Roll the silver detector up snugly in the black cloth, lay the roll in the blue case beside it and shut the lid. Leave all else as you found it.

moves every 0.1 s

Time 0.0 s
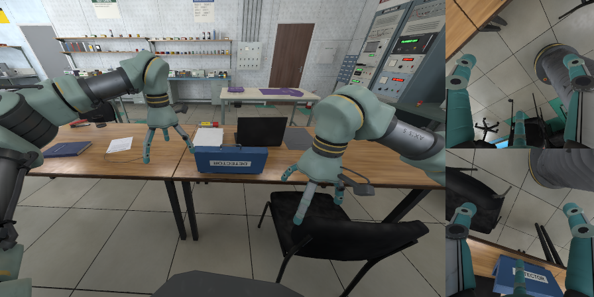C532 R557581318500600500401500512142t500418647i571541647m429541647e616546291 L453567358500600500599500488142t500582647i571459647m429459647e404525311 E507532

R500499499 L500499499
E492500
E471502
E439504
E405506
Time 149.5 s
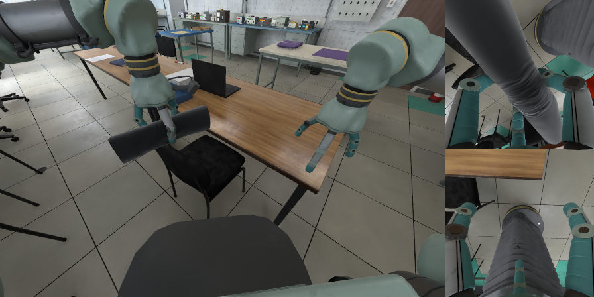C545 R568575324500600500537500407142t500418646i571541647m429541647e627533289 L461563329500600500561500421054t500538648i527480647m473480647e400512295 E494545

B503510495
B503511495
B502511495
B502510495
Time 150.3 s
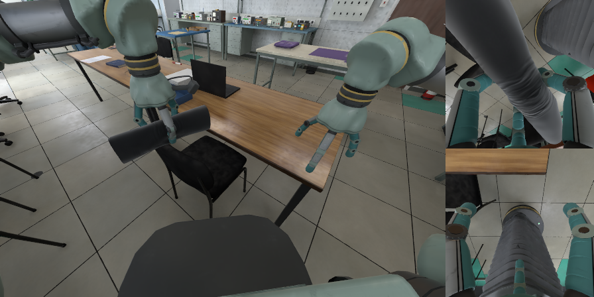C545 R569575324500600500537500407142t500418646i571541647m429541647e627533289 L461563329500600500561500421054t500538648i527480647m473480647e400512295 E494545

B501503498
hold
hold
hold
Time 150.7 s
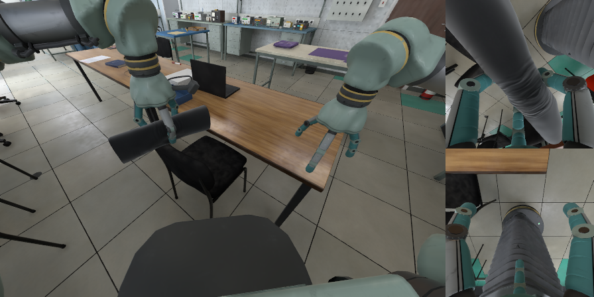C545 R569575324500600500537500407142t500418646i571541647m429541647e628533289 L461563329500600500561500421054t500538648i527480647m473480647e401512295 E494545

B500501500
hold
hold
B501501499
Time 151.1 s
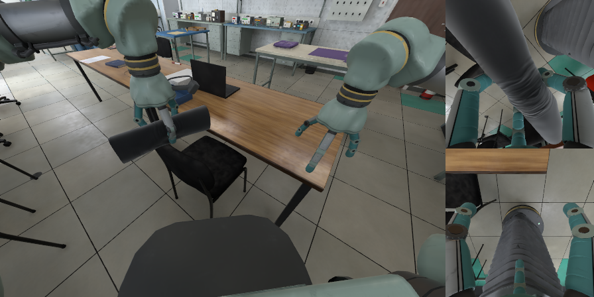C545 R569575324500600500537500407142t500418646i571541647m429541647e628533289 L461563329500600500561500421054t500538648i527480647m473480647e400512295 E494545

B501502499
B501503499
B500503499
B500503499
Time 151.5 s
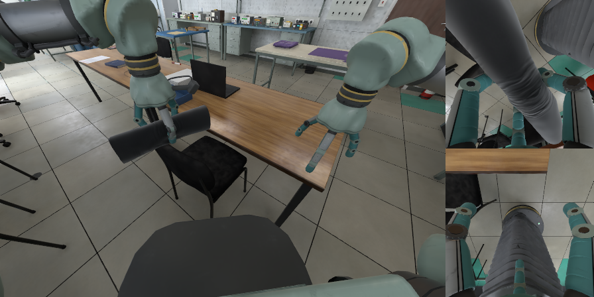C545 R568575324500600500537500407142t500418646i571541647m429541647e627533289 L461563329500600500561500421054t500538648i527480647m473480647e400512295 E494545

B500503498
B501503498
B501503498
B501503499
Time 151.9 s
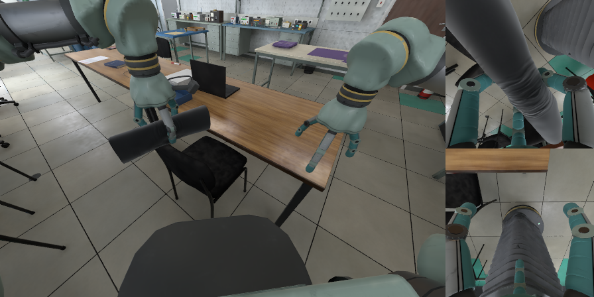C545 R569575324500600500537500407142t500418646i571541647m429541647e627533290 L461562329500600500561500421054t500538648i527480647m473480647e400512295 E494545

B501504498
B501504498
B501505498
B501505498
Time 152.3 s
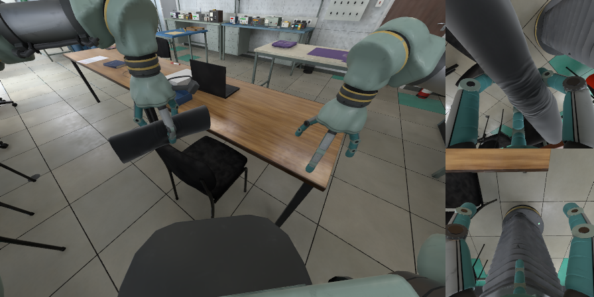C545 R569575324500600500537500407142t500418646i571541647m429541647e627533289 L461563329500600500561500421054t500538648i527480647m473480647e400512295 E494545

B502505497
B502505497
B501506497
B501506497
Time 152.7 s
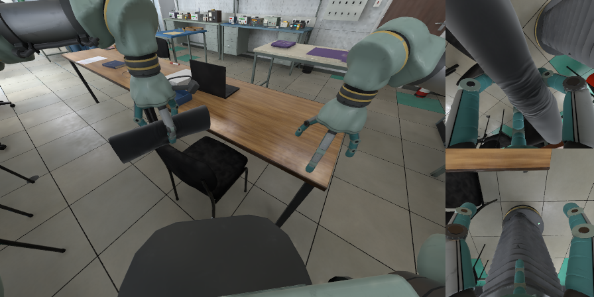C545 R568575324500600500537500407142t500418646i571541647m429541647e627533289 L461563329500600500561500421054t500538648i527480647m473480647e400512295 E494545

B501506497
B502506497
B502507497
B502507497
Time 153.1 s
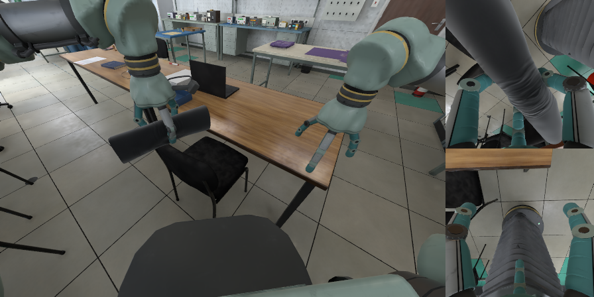C545 R569575324500600500537500407142t500418646i571541647m429541647e627533290 L461562329500600500561500421054t500538648i527480647m473480647e400512295 E494545

B502508497
B502508496
B502508496
B502508496
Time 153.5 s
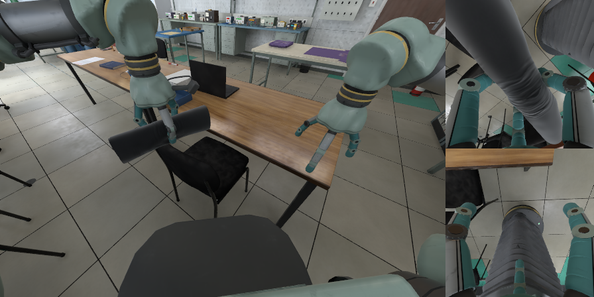C545 R569575324500600500537500407142t500418646i571541647m429541647e628533289 L461563329500600500561500421054t500538648i527480647m473480647e400512295 E494545

B502508496
B502508496
B502509496
B502509496
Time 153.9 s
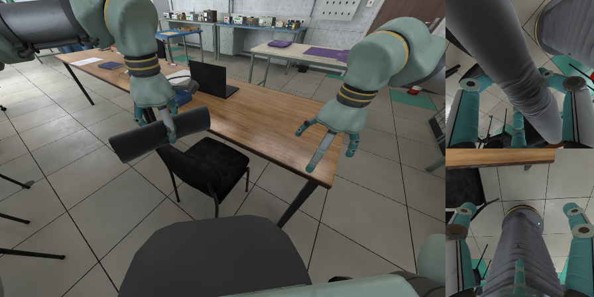C545 R569575324500600500537500407142t500418646i571541647m429541647e627533289 L461563329500600500561500421054t500538648i527480647m473480647e400512295 E494545

B502509495
B502510495
B503510495
B503510495
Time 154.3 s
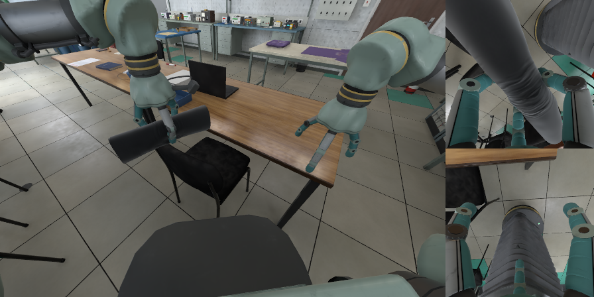C545 R568575324500600500537500407142t500418646i571541647m429541647e627533290 L461563329500600500561500421054t500538648i527480647m473480647e400512295 E494545

B503510495
B502511495
B502511495
B503511495
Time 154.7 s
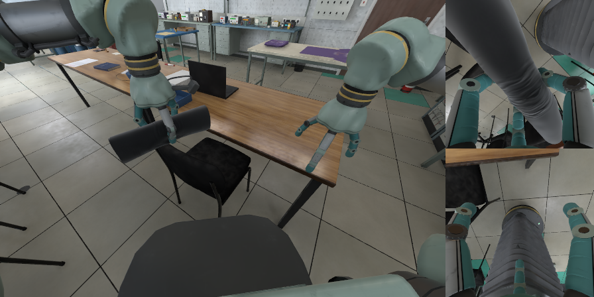C545 R569575324500600500537500407142t500418646i571541647m429541647e627533289 L461563329500600500561500421054t500538648i527480647m473480647e400512295 E494545

B503511494
B503512494
B503512494
B503512495
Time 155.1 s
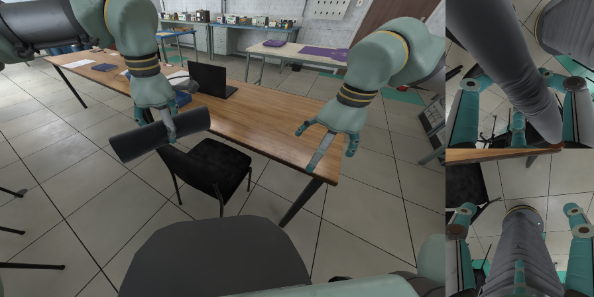C545 R568575324500600500537500407142t500418646i571541647m429541647e627533289 L461563329500600500561500421054t500538648i527480647m473480647e400512295 E494545

B503512494
B503512494
B503513494
B503513494
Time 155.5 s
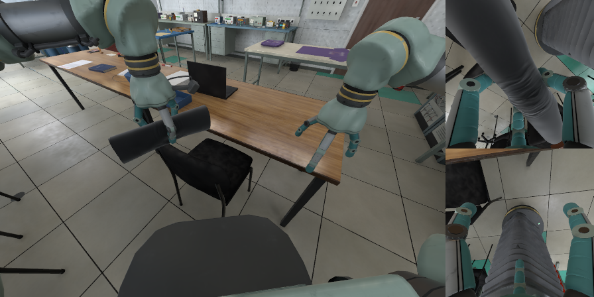C545 R568575324500600500537500407142t500418646i571541647m429541647e627533289 L461563329500600500561500421054t500538648i527480647m473480647e400512295 E494545

B503513494
B503513493
B503513493
B504514493
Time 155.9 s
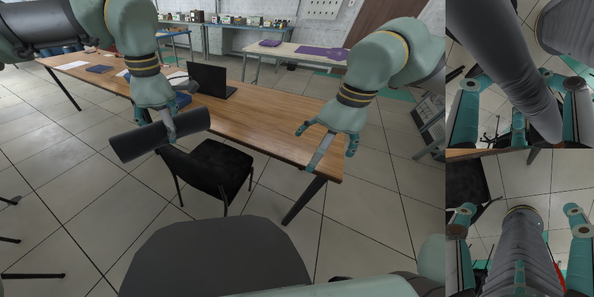C545 R569575324500600500537500407142t500418646i571541647m429541647e627533289 L461563329500600500561500421054t500538648i527480647m473480647e400512295 E494545

B504514494
B504514494
B503514493
B503515493
